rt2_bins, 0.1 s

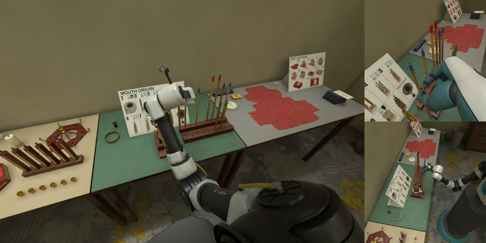R 558 -338 354, 68 -2 -73, -2 -100 0, 0, tips 15 35 124, 17 56 126, 6 45 63, -10 42 56, -22 41 51. Base. Head -32 44. Camera 61 -46 762, 61 -38 -70, -53 -85 0

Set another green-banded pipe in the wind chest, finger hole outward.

0 129 137 127 129 128 131 255 128 128 128 128 128 128 128 128 128 128 128 128 128 128 128 128 128 128 128 128
